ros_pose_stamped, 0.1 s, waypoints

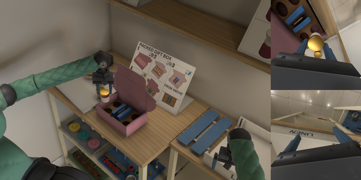R 598 -673 136, 0 0 -100, -1 100 0, 110. L 854 29 165, 1 0 -100, -34 94 -1, 54. Base. Camera -239 -563 1225, 71 27 -65, 36 -93 0
right_pose: {position: {x: 0.5982, y: -0.6729, z: 0.1362}, orientation: {x: 0.003, y: -1.000, z: -0.002, w: 0.002}}
right_gripper: {position: 0.1100}
left_pose: {position: {x: 0.8541, y: 0.0291, z: 0.1647}, orientation: {x: -0.175, y: 0.985, z: -0.002, w: 0.004}}
left_gripper: {position: 0.0539}
base: {forward: 0.0000, left: 0.0000, turn_left: 0.000}

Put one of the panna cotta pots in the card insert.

right_pose: {position: {x: 0.5981, y: -0.6721, z: 0.1364}, orientation: {x: 0.002, y: -1.000, z: -0.001, w: 0.001}}
left_pose: {position: {x: 0.8436, y: 0.0144, z: 0.1147}, orientation: {x: -0.168, y: 0.986, z: -0.003, w: 0.000}}
left_gripper: {position: 0.0441}
base: {forward: 0.0000, left: 0.0002, turn_left: -0.001}
